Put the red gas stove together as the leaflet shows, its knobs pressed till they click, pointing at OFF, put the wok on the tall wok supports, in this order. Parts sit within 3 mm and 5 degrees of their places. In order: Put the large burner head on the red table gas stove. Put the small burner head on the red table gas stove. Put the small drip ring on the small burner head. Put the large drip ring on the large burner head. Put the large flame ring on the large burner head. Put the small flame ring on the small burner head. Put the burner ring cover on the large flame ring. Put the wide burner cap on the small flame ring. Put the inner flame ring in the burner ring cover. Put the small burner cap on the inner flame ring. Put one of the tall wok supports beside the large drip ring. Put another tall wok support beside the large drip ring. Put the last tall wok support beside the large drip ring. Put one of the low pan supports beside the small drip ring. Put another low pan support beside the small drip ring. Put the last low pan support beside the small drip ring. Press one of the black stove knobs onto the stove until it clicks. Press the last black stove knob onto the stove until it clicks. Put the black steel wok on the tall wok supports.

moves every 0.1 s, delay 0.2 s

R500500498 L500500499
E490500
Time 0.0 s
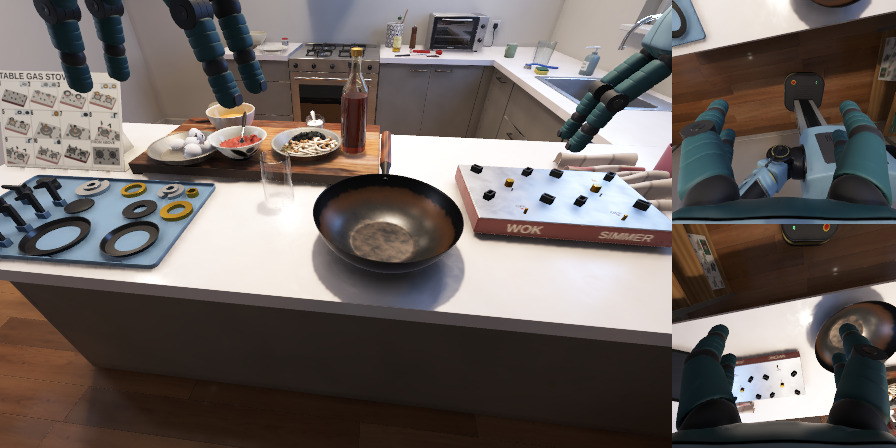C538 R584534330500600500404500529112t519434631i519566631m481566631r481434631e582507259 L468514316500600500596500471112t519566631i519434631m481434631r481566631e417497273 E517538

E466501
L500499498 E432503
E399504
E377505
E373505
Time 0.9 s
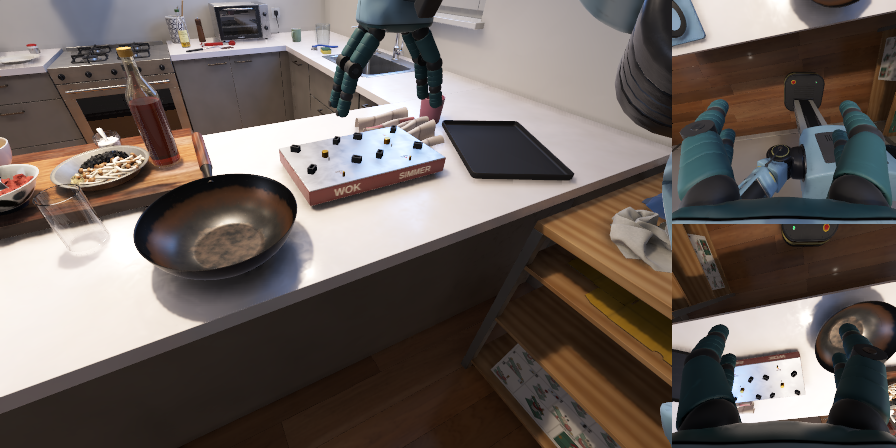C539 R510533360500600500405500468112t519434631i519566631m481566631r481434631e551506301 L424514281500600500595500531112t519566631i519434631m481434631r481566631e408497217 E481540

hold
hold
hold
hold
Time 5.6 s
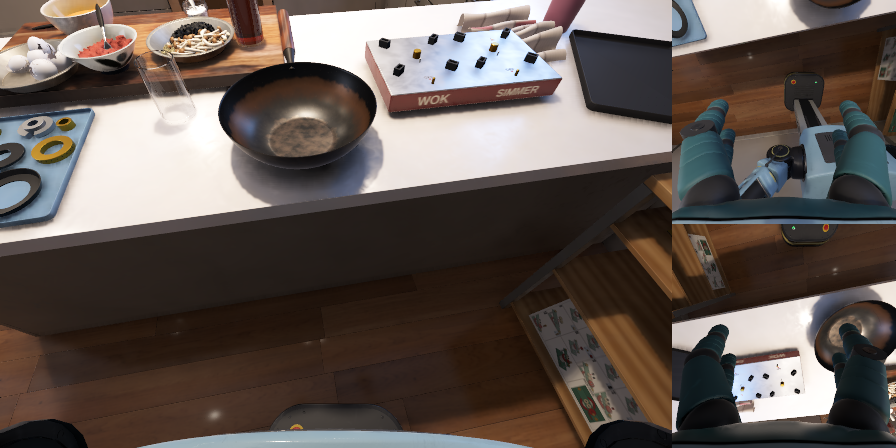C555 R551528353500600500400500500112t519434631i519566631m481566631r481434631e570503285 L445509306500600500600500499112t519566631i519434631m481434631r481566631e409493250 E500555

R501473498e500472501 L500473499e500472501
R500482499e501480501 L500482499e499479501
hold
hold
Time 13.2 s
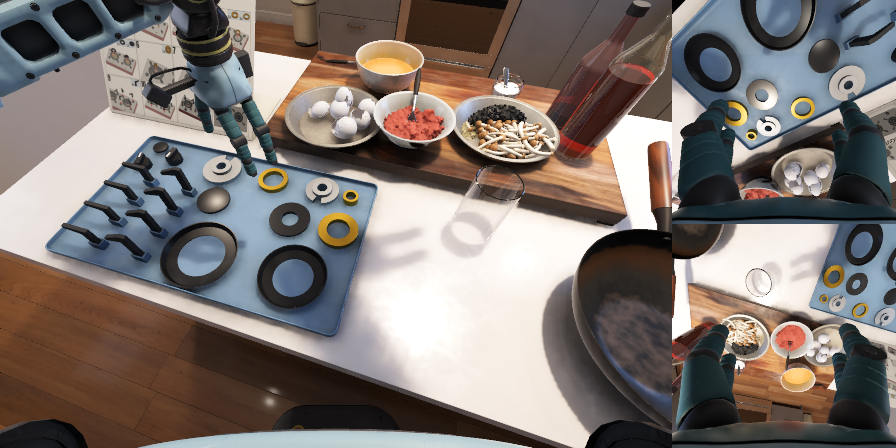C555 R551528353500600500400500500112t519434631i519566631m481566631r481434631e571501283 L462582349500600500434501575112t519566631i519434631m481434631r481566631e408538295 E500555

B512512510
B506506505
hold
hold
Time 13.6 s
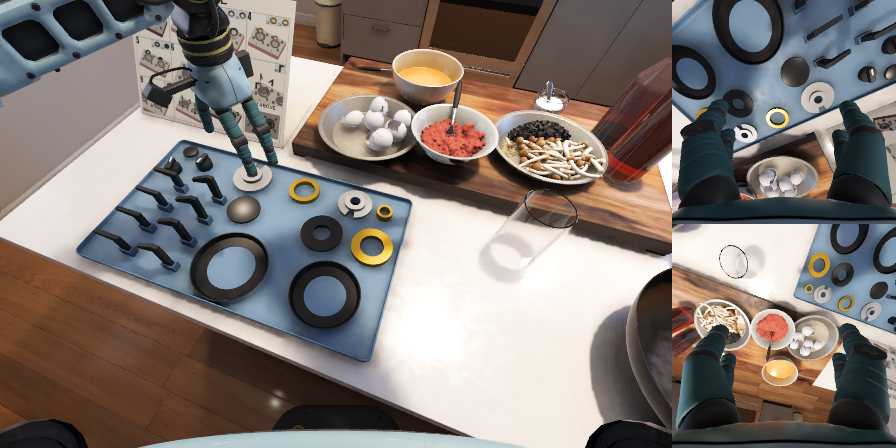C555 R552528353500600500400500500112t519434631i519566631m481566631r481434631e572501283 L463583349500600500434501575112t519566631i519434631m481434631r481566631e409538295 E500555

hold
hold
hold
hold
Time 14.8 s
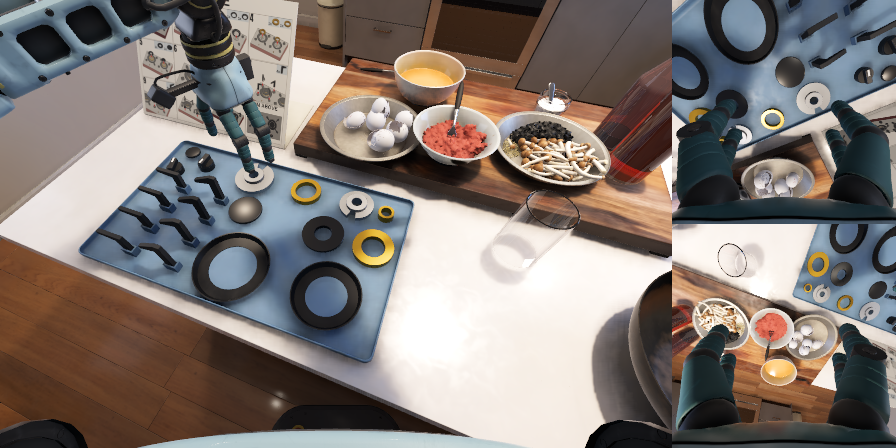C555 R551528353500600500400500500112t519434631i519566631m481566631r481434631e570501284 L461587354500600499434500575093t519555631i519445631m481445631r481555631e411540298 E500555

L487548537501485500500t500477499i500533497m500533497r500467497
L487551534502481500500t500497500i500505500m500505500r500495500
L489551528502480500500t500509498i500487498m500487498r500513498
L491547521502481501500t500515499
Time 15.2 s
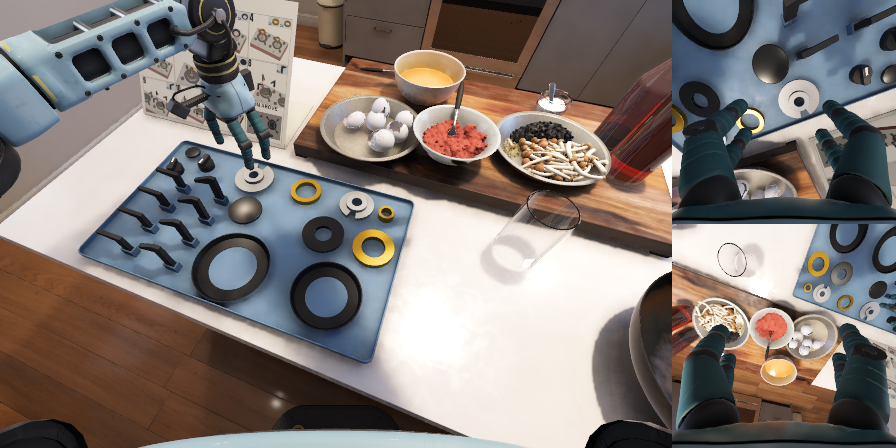C555 R551528353500600500400500500112t519434631i519566631m481566631r481434631e570501284 L458598364500600498428501569068t519544633i519460633m481460633r481540633e415545301 E500555

L495539513502485501500
L497530507502490500500
L499519503
L499510500
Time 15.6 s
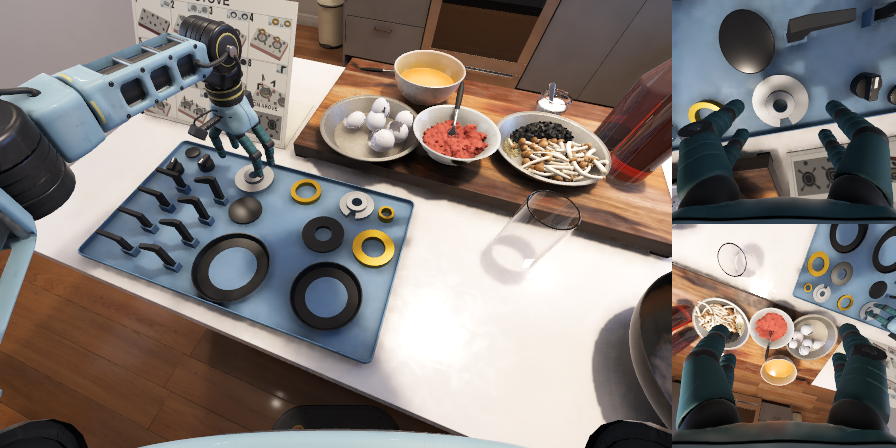C555 R551528353500600500400500500112t519434631i519566631m481566631r481434631e570501284 L455614372500600499415501553087t519552631i519449631m481449631r481551631e422552303 E500555

hold
hold
hold
hold
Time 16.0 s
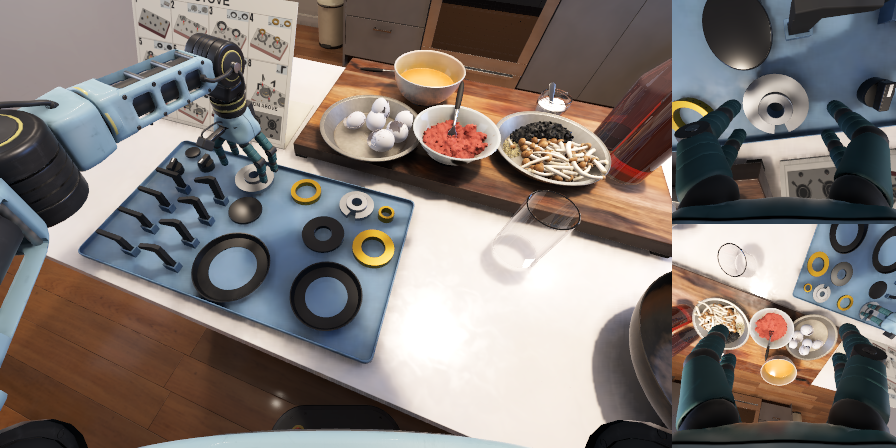C555 R551528353500600500400500500112t519434631i519566631m481566631r481434631e571501284 L454619374500600500413500549090t519553631i519447631m481447631r481553631e423554304 E500555

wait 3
L502503497
L503506495
L505511492
L505513491
L504515492
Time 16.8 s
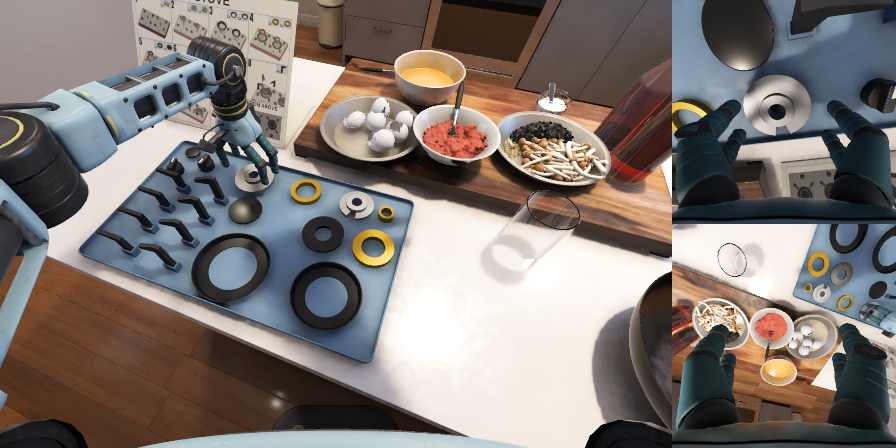C555 R551528353500600500400500500112t519434631i519566631m481566631r481434631e570501284 L455620373500600500413500549090t519553631i519447631m481447631r481553631e423555304 E500555

L502514495
L501511497500500501500
L501508498
hold
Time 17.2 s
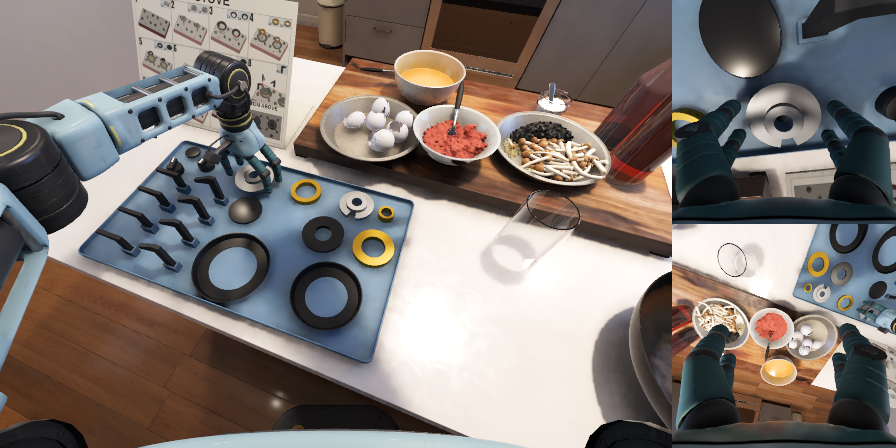C555 R551528353500600500400500500112t519434631i519566631m481566631r481434631e570501284 L456625371500600500413500549090t519553631i519447631m481447631r481553631e422557303 E500555

L500502499
hold
hold
hold
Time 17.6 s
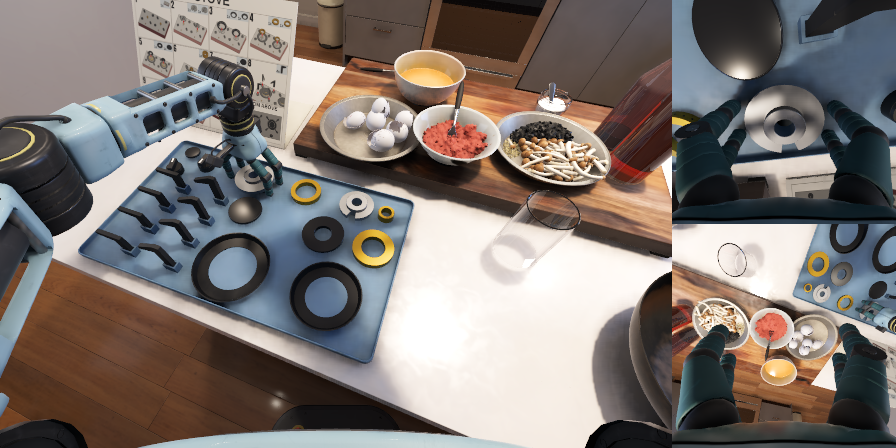C555 R551528353500600500400500500112t519434631i519566631m481566631r481434631e570501284 L456626371499600500413499549090t519553631i519447631m481447631r481553631e423558303 E500555

Lt500496500i500505500m500505500r500495500
hold
Lt500496500i500505500m500506500r500495500
Lt500496500i500505500m500506500r500495500
Lt500496500i500506500m500506500r500495500
Lt500496500m500506500r500495500
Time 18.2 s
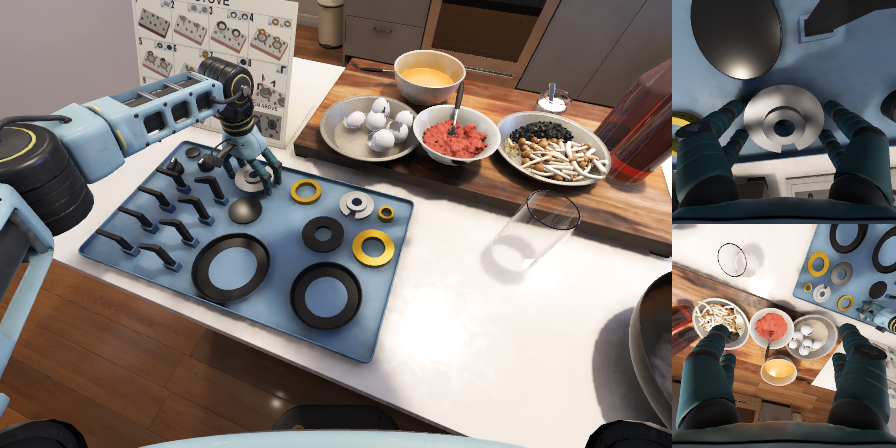C555 R551528353500600500400500500112t519434631i519566631m481566631r481434631e570501284 L456626371499600500413499549081t519549631i519451631m481451631r481548631e423558303 E500555

Lt500496500i500506500m500506500r500495500
Lt500501500i500506500m500501500r500499500
Lt500497500m500507500r500494500
Lt500487500i500520499m500520499r500480499
Lt500478498i500532495m500533495r500467495
Lt500476497i500537493m500538493r500463493
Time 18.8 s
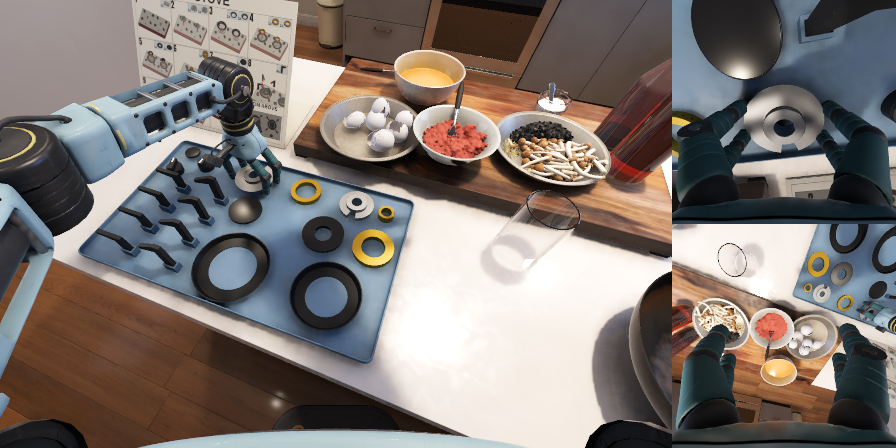C555 R551528353500600500400500500112t519434631i519566631m481566631r481434631e570501284 L456626371500600500413500549074t519546631i519456631m481455631r481545631e423558303 E500555

hold
Lr500465493
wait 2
R494508498500499501500t500512500i500488500m500488500r500512500 L500490498500503500500
R487518498499497502500e508507504 L500480498500509500500
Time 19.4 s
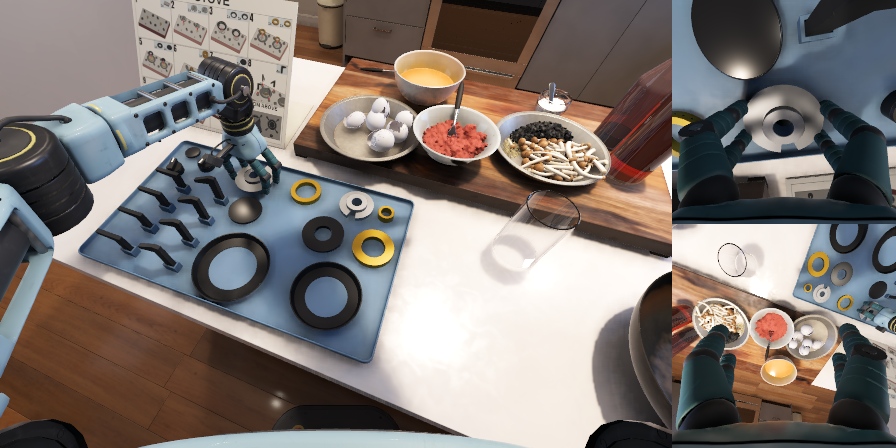C555 R551528353500600500400500500112t519434631i519566631m481566631r481434631e570501284 L456626371500600500413500549070t519543631i519457631m481456631r481542631e423558303 E500555

R479530497499494504500t500511500i500489500m500489500r500511500e516511507 L500467497500521500500
R473539497499493505500t500510499i500490499m500490499r500510499e517513509 L500459496500532500500
R468547497499491505500t500511500i500490500m500490500r500510500 L501453494500542500500
R464553496499491504500t500506500i500494500m500494500r500506500 L501449491500548500500
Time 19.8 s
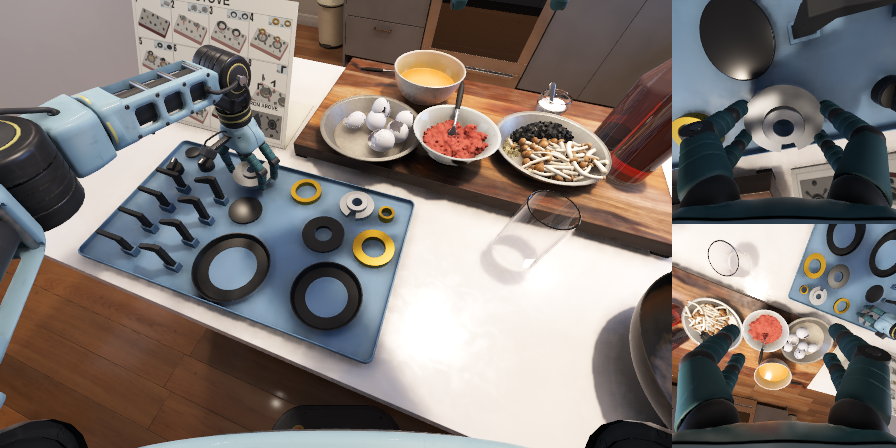C555 R547535353498600499400498497091t519447631i519554632m481554632r481446632e573502284 L456620371500600500420500560070t519543631i519457631m481456631r481542631e422555303 E500555

R463555496498488502500t500509500i500485500m500485500r500515500 L501449488500551500500
R464555496498484499500t500503500i500497500m500497500r500503500 L501448484499552500500
R469549497499474494500t500504500i500495500m500495500r500505500 L501450480499553500500
R473543497501464490500t500499500i500502500m500502500r500498500 L501452475499553500500
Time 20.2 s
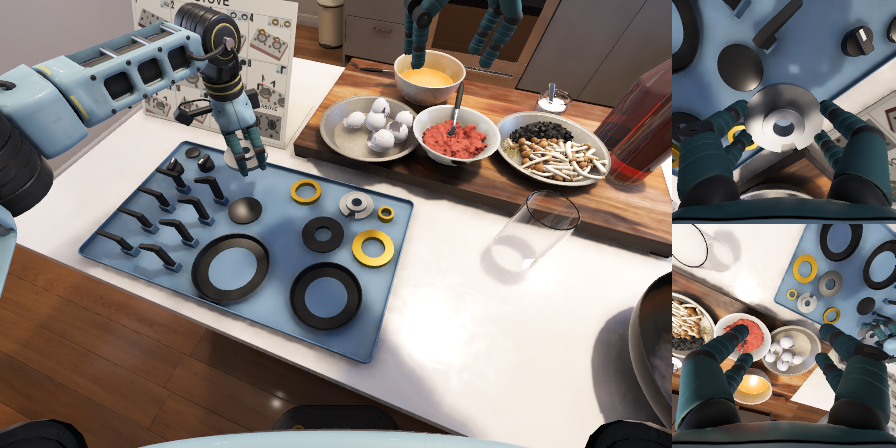C555 R536551353495600497401495486069t519457631i519542632m481542632r481458632e576506287 L456605369500600501460499592070t519543631i519457631m481456631r481542631e418549302 E500555

R477538497502456488500 L502455469500553500500
R479537497502452488500 L502459464500553500500
R480536497500450489500 L502463459501552499500
R481536497498449490500 L502468454503552498500
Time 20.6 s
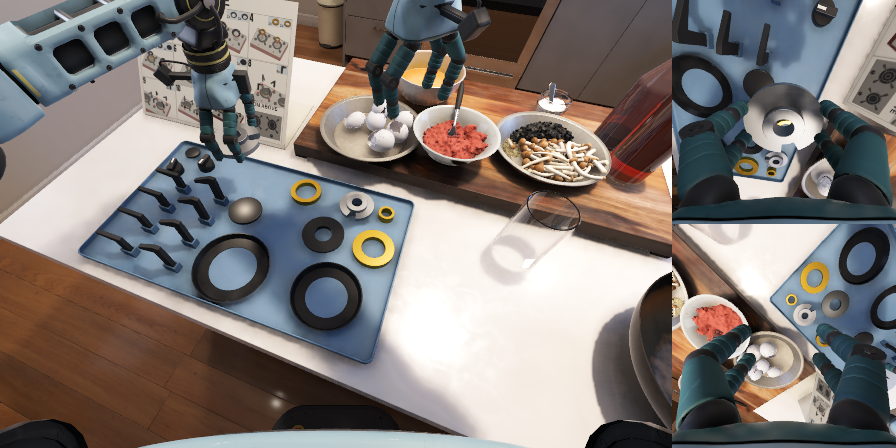C555 R527565352507600497414504449068t519458631i519542632m481542632r481458632e571510291 L457590361500600501517499598070t519543631i519457631m481456631r481542631e412543299 E500555

R483537497496449492500 L503473448504550497500
R484537497495449493500e485516511 L503478443505549497500e466496473
R485537497495449497500e493516509 L503484442504549498500
R486537497496449501500e501516508 L503489444503549499500
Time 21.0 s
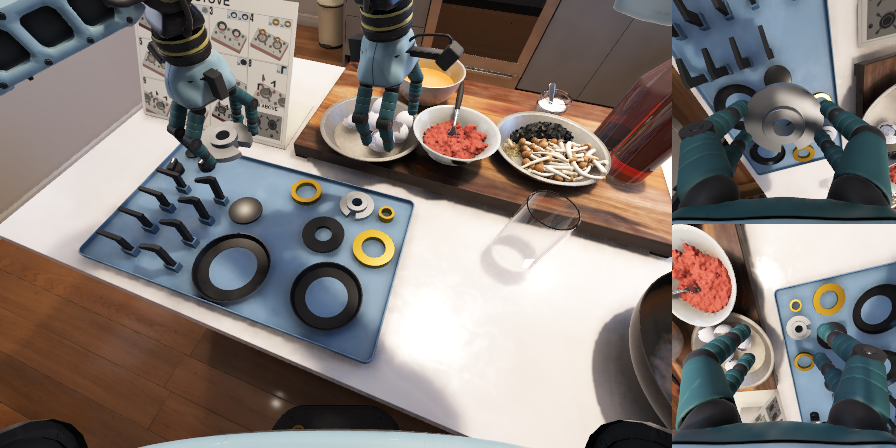C555 R522577352518598502455510411069t519458631i519542632m481542632r481458632e565514295 L457580347503600504568495574070t519543631i519457631m481456631r481542631e403540293 E500555

R488538498497449505500e509518509 L503495450502546500500
R490538498497449506500 L504500457500541502500
R491539498496448507500 L504507468498532504500
R492539498495448506500 L503512479496523505500
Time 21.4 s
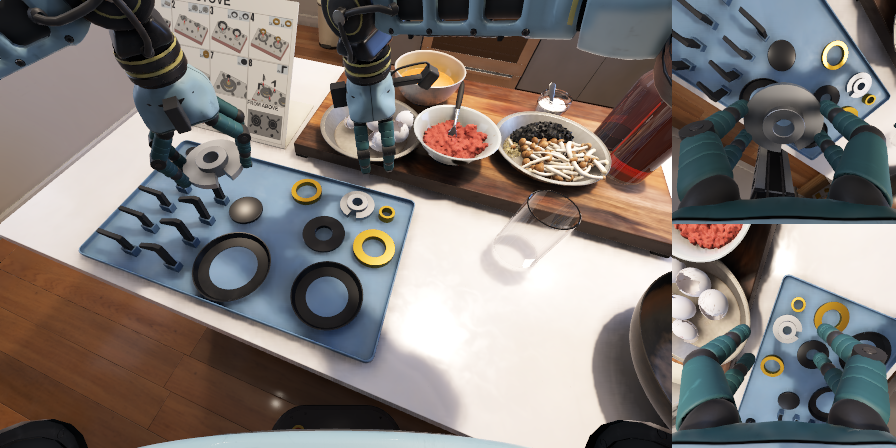C555 R517589352515599506509505401069t519458631i519543632m481542632r481458632e565519298 L458577331507600507595491529070t519543631i519457631m481456631r481542631e394539285 E500555

R492539499494449506500 L502511489496513504500
R494539499494450505500
R495537499494453504500 L501502497499502501500
R497534498494457503500
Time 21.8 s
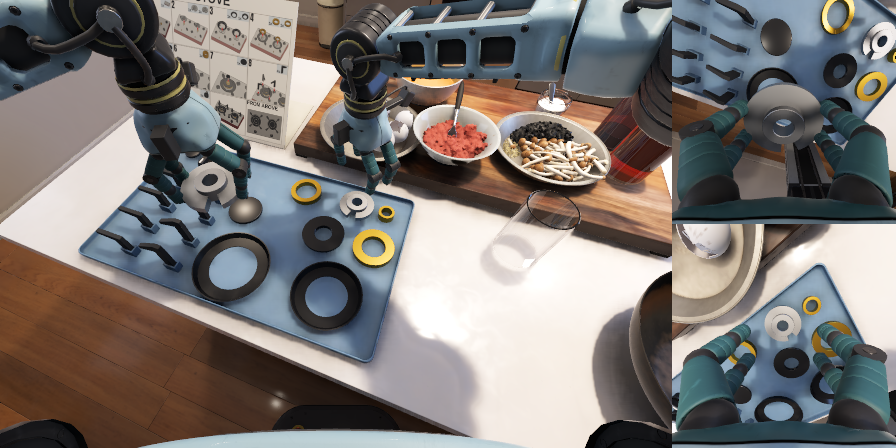C555 R513602352505600506562502421069t519458631i519543632m481542632r481458632e568527301 L458580324504600502600496505070t519543631i519457631m481456631r481542631e392541284 E500555

R498529499496466502500
R499524499497476501500 L501499498
R500516499499486501500
hold
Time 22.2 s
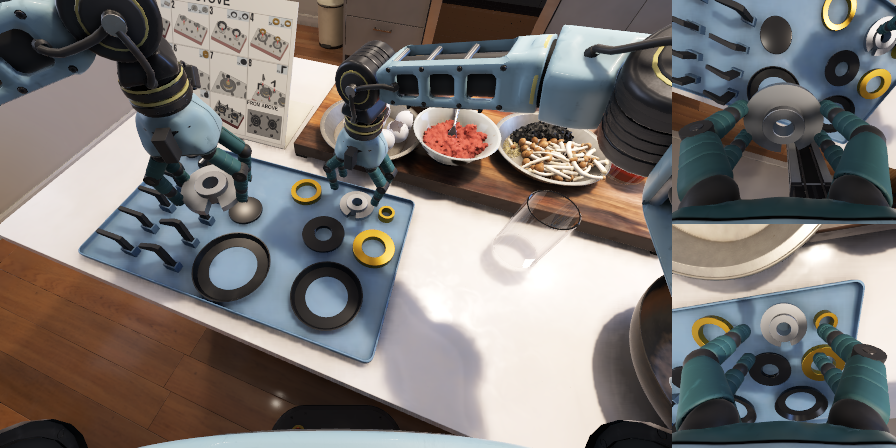C555 R512614352500600501591500459069t519458631i519543632m481542632r481458632e569537304 L458581324503600502600497504070t519543631i519457631m481456631r481542631e392541284 E500555

hold
R501500498500500500500
hold
hold
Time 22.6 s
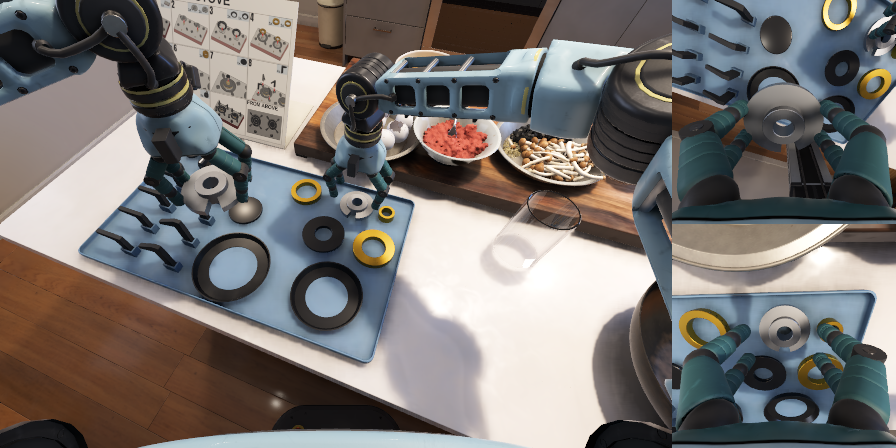C555 R512616352500600500593500464069t519458631i519543632m481542632r481458632e569539304 L458581324503600502600497504070t519543631i519457631m481456631r481542631e392541284 E500555

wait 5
R502499498
L502499499
hold
hold
hold
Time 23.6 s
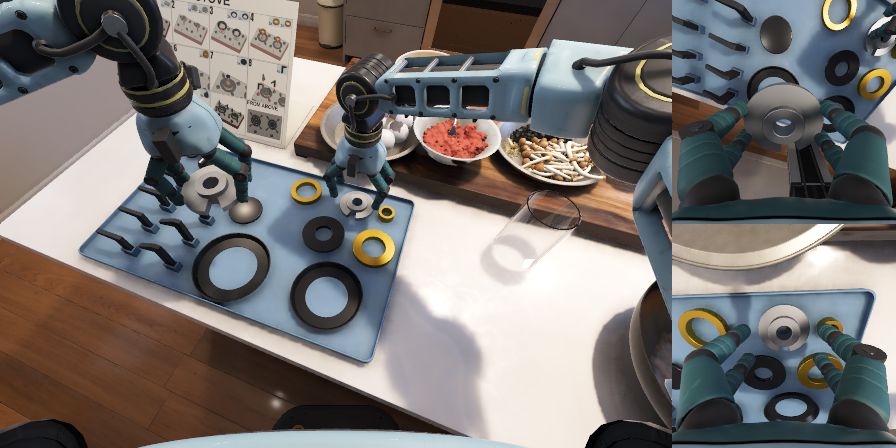C555 R512616352500600500593500464069t519458631i519543632m481542632r481458632e569539304 L458581324503600502600497504070t519543631i519457631m481456631r481542631e392541284 E500555

hold
R500504499
R500508499
R500515500
R500518501
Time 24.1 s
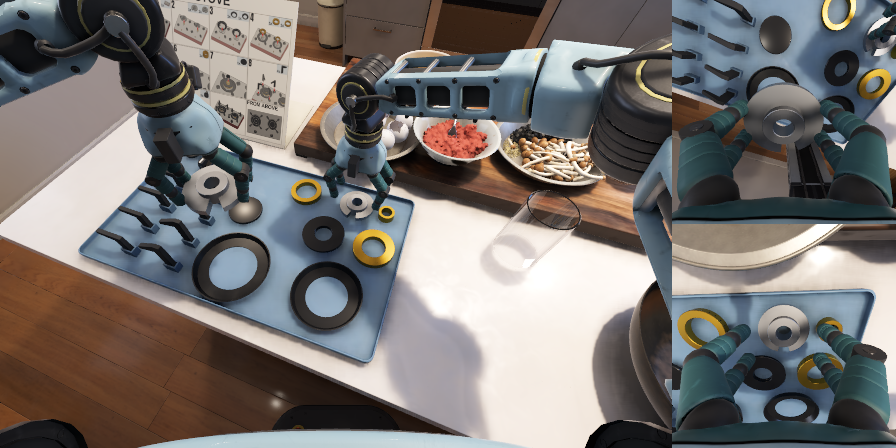C555 R512617352500600500593500464069t519458631i519543632m481542632r481458632e569539304 L459581324503600502600497504070t519543631i519457631m481456631r481542631e393541284 E500555

R500520500
R501519499
R501515499
R501511499
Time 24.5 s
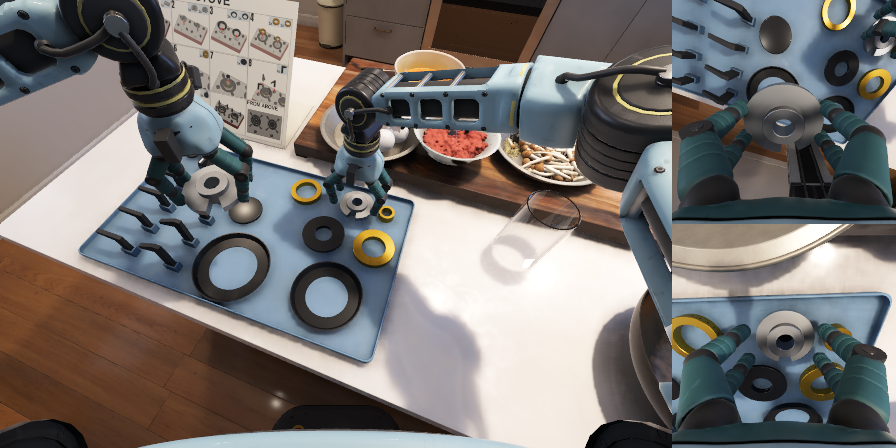C555 R512622352500600500593500464069t519458631i519543632m481542632r481458632e568542305 L459581324503600502600497504070t519543631i519457631m481456631r481542631e393541284 E500555

R501507499
hold
hold
hold
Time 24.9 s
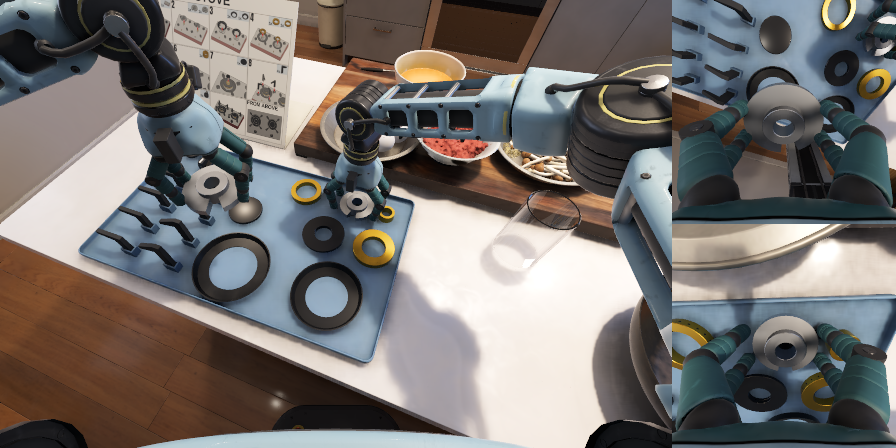C555 R512626352500600500593500464069t519458631i519543632m481542632r481458632e567544305 L459581324503600502600497504070t519543631i519457631m481456631r481542631e393541284 E500555

Rt500505500i500496500m500496500r500504500
hold
Rt500505500
Rt500505500i500496500m500496500r500504500 Li501536493m501537493r501465493
Rt500505500i500496500m500496500r500504500 Li501536493m501537493r501465493
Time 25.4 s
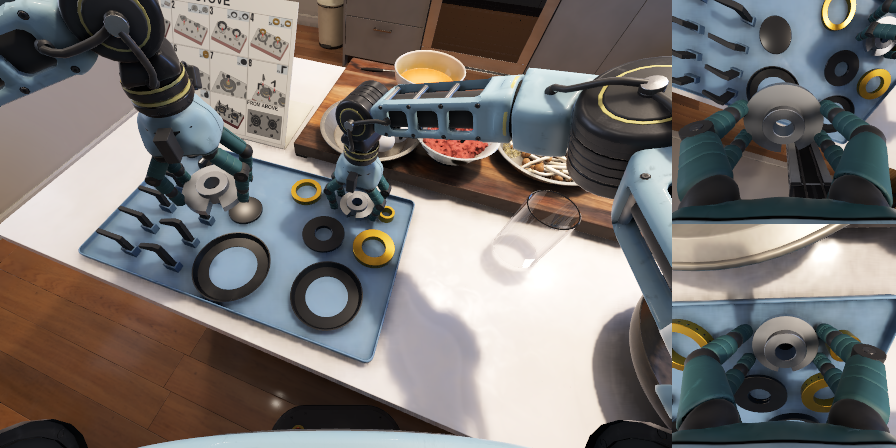C555 R512626352500600500593500464064t519461631i519541632m481541632r481459631e567544305 L459581324503600502600497504070t519543631i519457631m481456631r481542631e393541284 E500555

Rt500505500i500496500r500504500 Li501536493m501537493r501465493
Rt500499500i500500499m500501500r500504500 Li501536493m501537493r501465493
Rt500499500r500505500 Li501536493m501537493r501465493
Li501536493m501537493r501465493
Rr500505500 Li501536493m501537493r501465493
Li501536493m501537493r501465493
Rr500505500 Li501536493m501537493r501465493
Li501536493m501537493r501465493
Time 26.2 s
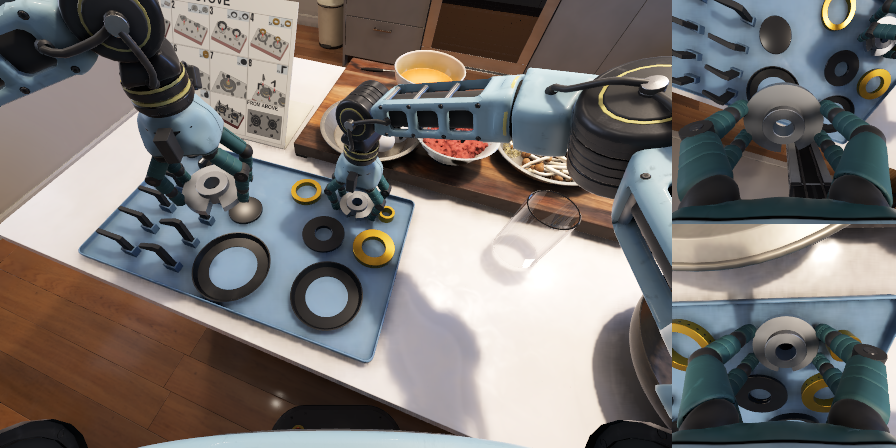C555 R512626352500600500593500464060t519464631i519540631m481540632r481464632e567544305 L459581324503600502600497504070t519543631i519457631m481456631r481542631e393541284 E500555

Li501536493m501537493r501465493
Li501536493m501537493r501465493
Rt500501500i500498501m500499500r500501500 Li501536493m501537493r502465493
Rt500509498i500485499m500486498r500514497 Li502536493m502537493r502465493
Rt500518496i500472495m500473495r500527493 Li502536493m502537493r502465493
Rt500523494i500465491m500465491r500535489 Li502536493m502537493r502465493
Rt500521495 Li502536493m502537493r502465493
Ri500466490r500532490 Li502536493m502537493r502465493
Li502536493m502537493r502465493
Li502536493m502537493r502465493
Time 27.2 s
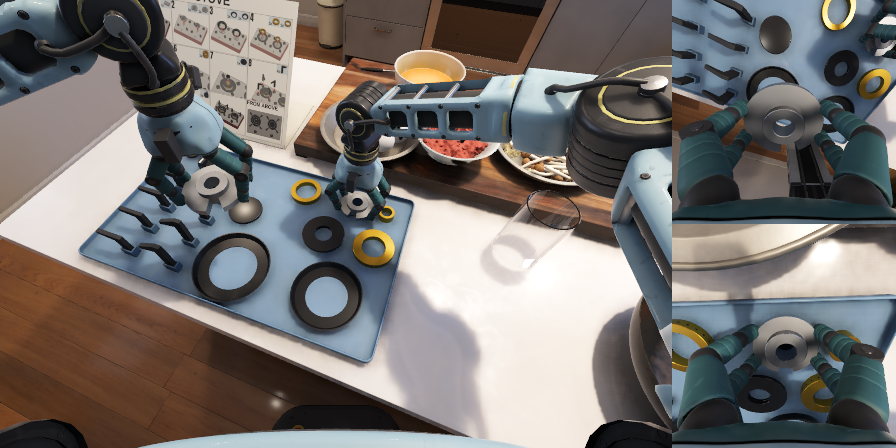C555 R512626352500600500593500464054t519467630i519537631m481537631r481467631e567544305 L459581324503600502600497504070t519543631i519457631m481456631r481542631e393541284 E500555

Li502536493m502537493r502465493
Li502536493m502537493r502465493
Li502536493m502537493r502465493
R501498499 Li502536493m502537493r502465493
R501490499500498500500 Li502536493m502537493r502465493
R501479499500495500500e502489498 Li502536493m502537493r502465493
R502465498500489500500e505480496 Li502536493m502537493r502465493
R504454498500482500500 Li502536493m502537493r502465493
R509445498500475500500 Li502536493m502537493r502465493
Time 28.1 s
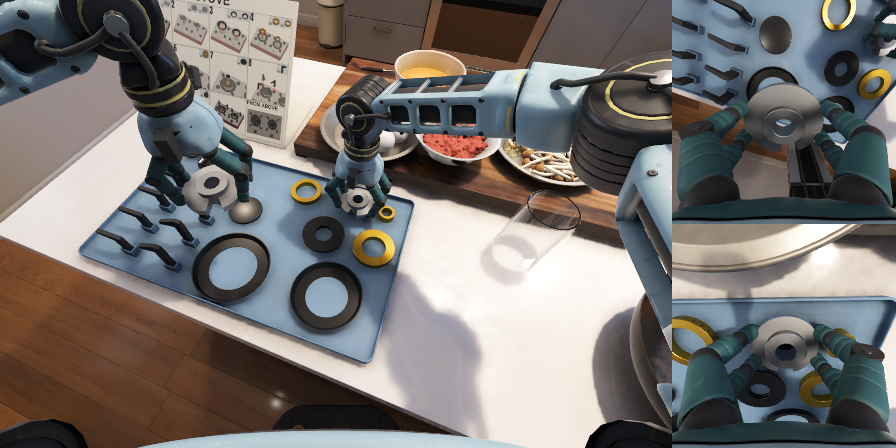C555 R512623352500600500594500466054t519467630i519537631m481537631r481467631e567543305 L459581324503600502600497504070t519543631i519457631m481456631r481542631e393541284 E500555

R515441499500471500500 Li502536493m502537493r502465493
R523440498500469500500 Li502536493m502537493r502465493
R531442498500468500500 Li502536493m502537493r502465493
R540447498500468500500 Li502536493m502537493r502465493
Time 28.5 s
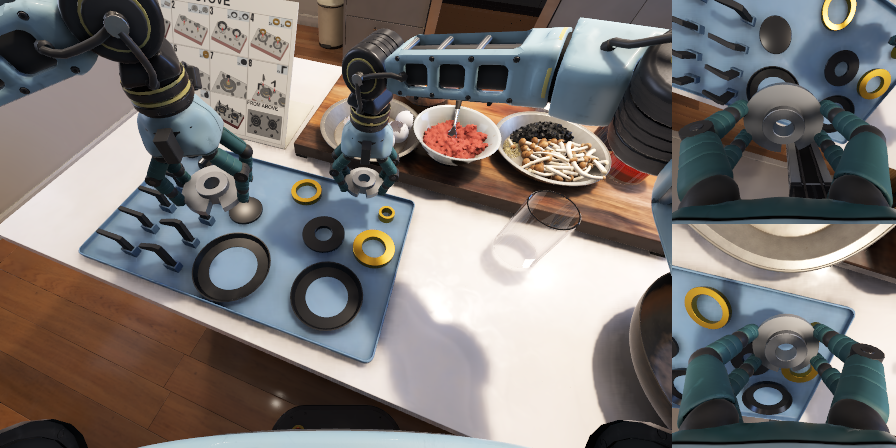C555 R515606352500600500600500492054t519467630i519537631m481537631r481467631e571535303 L459581324503600502600497504070t519543631i519457631m481456631r481542631e393541284 E500555

R547453498499468500500 Li502536493m502537493r502465493
R554461498499470500500 Li502536493m502537493r502465493
R559468499499474500500 Li502536493m502537493r502465493
R562475498501481500500e539496479 Li502536493m502537493r502465493
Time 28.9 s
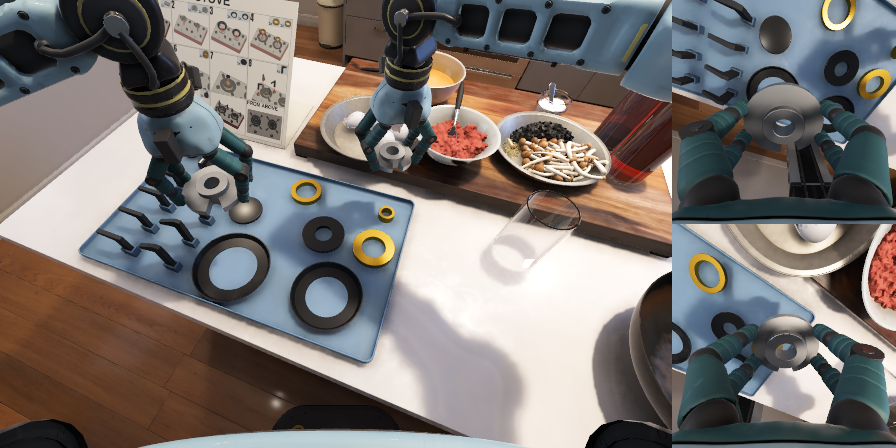C555 R527590352500600501596500527054t519467630i519537631m481537631r481467631e581529299 L459581324503600502600497504070t519543631i519457631m481456631r481542631e393541284 E500555

R564481498502488501500e539498477 Li502536493m502537493r502465493
R561488497e536500477 Li502536493m502537493r502465493
R555492498501497501500 Li502536493m502537493r502465493
R545495498501498500500 Lt499478498i502536493m502537493r502465493
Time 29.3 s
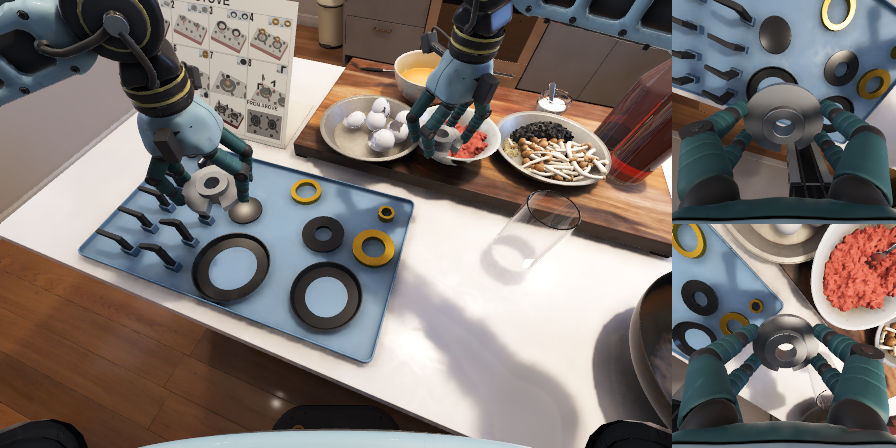C555 R548582352498600502589501547054t519467630i519537631m481537631r481467631e597527290 L459581324503600502600497504070t519543631i519457631m481456631r481542631e392541284 E500555

R534497498 Li502536493m502537493r502465493
R521499498 Li502536493m502537493r502465493
Li502536493m502537493r502465493
Li502536493m502537493r502465493
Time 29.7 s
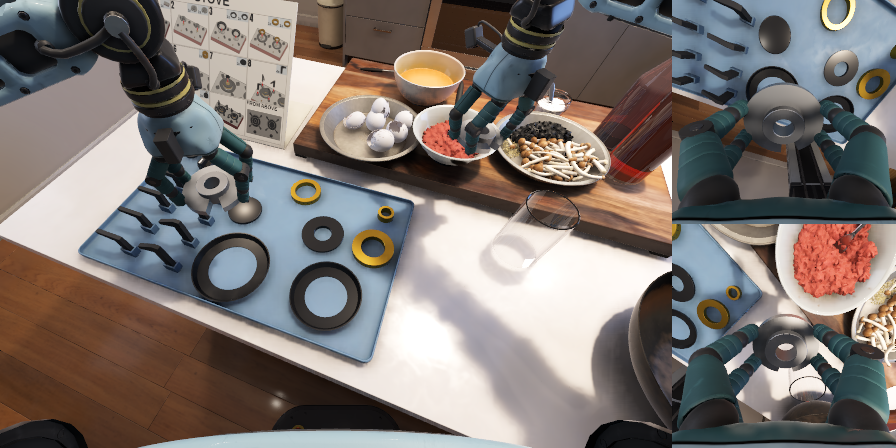C555 R560581352498600503588501548054t519467630i519537631m481537631r481467631e603528286 L459581324503600502600497504070t519543631i519457631m481456631r481542631e392541284 E500555

Li502536493m502537493r502465493
Li502536493m502537493r502465493
Li502536493m502537493r502465493
Li502536493m502537493r502465493
Li502536493m502537493r502465493
Li502536493m502537493r502465493
R499499499 Li502536493m502537493r502465493
Li502536493m502537493r502465493
Li502536493m502537493r502465493
Li502536493m502537493r502465493
Li502536493m502537493r502465493
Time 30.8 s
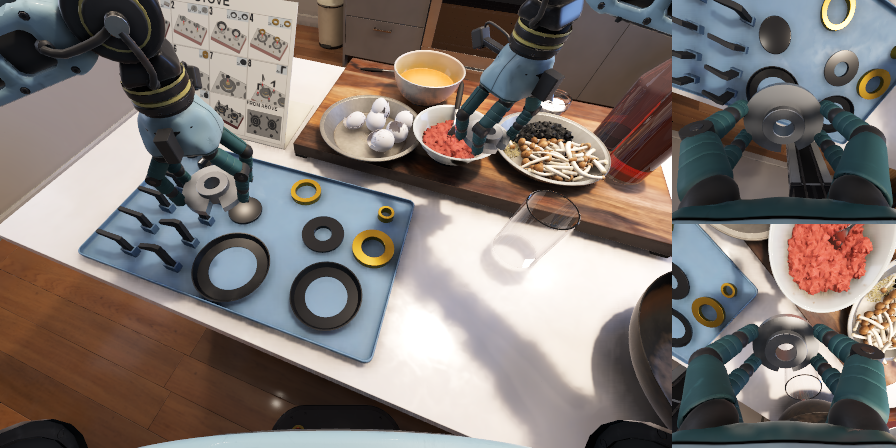C555 R561581352498600503588500548054t519467630i519537631m481537631r481467631e604529285 L459581324503600502600497504070t519543631i519457631m481456631r481542631e392541284 E500555

Li502536493m502537493r502465493
Ri501466490m501467491r501532490 Li502536493m502537493r502465493 B500498498
Ri501466490m501467491r501532490 Li502536493m502537493r502465493 B499490494
Ri501466490m501467491r501532490 Li502536493m502537493r502465493 B498479487
Ri501466490m501467491r501532490 L504498498i502536493m502537493r502466493 B498468480
Ri501466490m501467491r501532490 Li502536493m502537493r502466493 B497459473
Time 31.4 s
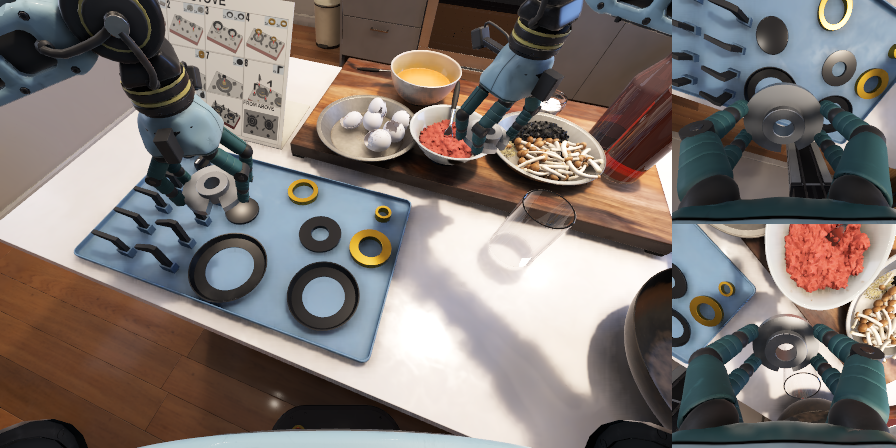C555 R562581352499600503588500548054t519467630i519537631m481537631r481467631e604529286 L459581324504600502600496504070t519543631i519457631m481456631r481542631e393541284 E500555

Ri501466490m501467491r501532490 Li502536493m502537493r502465493 B496451467
R502499498i501466490m501467491r501532490 Li502536493m502537493r502465493 B494444463
Ri501466490m501467491r501532490 Li502536493m502537493r502465493 B494439460
Ri501466490m502467491r501532490 Li502536493m502537493r502466493 B494436458
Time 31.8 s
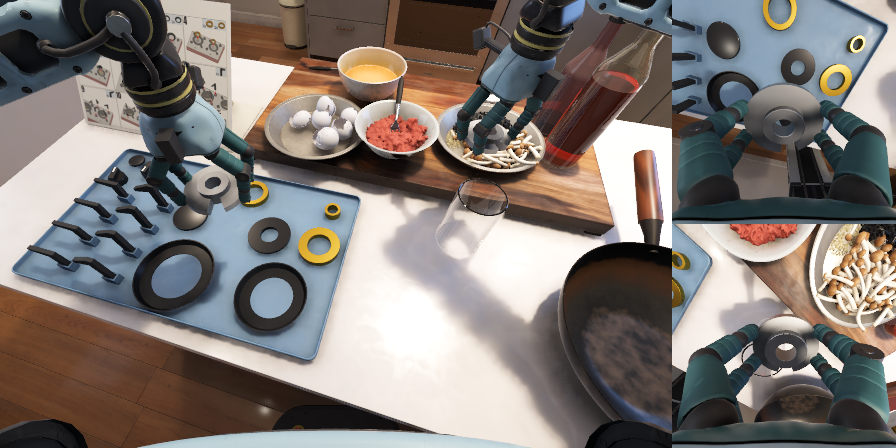C555 R562581352498600503588500548054t519467630i519537631m481537631r481467631e601529286 L459581324503600502600497504070t519543631i519457631m481456631r481542631e389541283 E500555

Ri502466490m502467491r502532490 Li502536493m502537493r502466493 B494435457
Ri502466490m502467491r502532490 Li502536493m502537493r502465493 B493435457
Rt499519496i502466490m502467491r502532490 Li502536493m502537493r502465493 B494438459
Ri502466490m502467491r502532490 Li502536493m502537493r502465493 B495444463
